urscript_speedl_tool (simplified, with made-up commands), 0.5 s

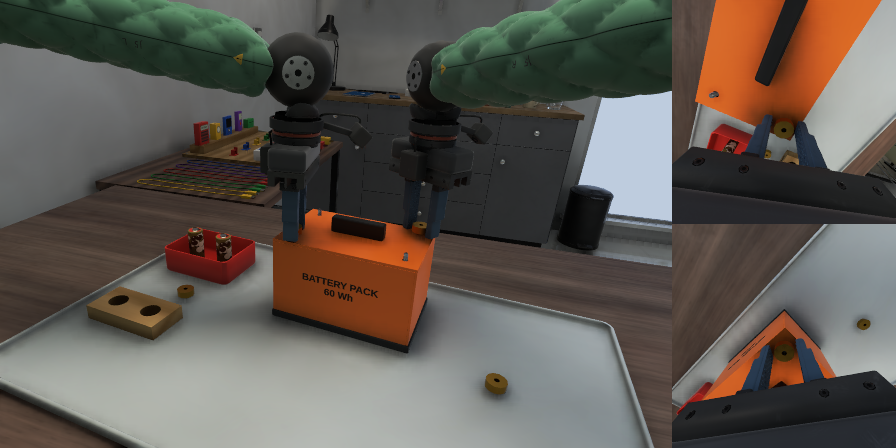R 138 238 591, 0 100 0, 62 0 -78, 33. L -48 238 564, -1 100 -1, -14 -1 -99, 33. Camera 389, 2 38 92, 100 -5 0

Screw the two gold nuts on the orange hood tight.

right: speedl(in_tool([0.001, 0.001, 0.000, 0.00, -0.01, -2.08]), a=5)
right: rq_move(177)
left: speedl(in_tool([0.000, 0.001, 0.001, 0.00, 0.00, -2.08]), a=5)
left: rq_move(178)
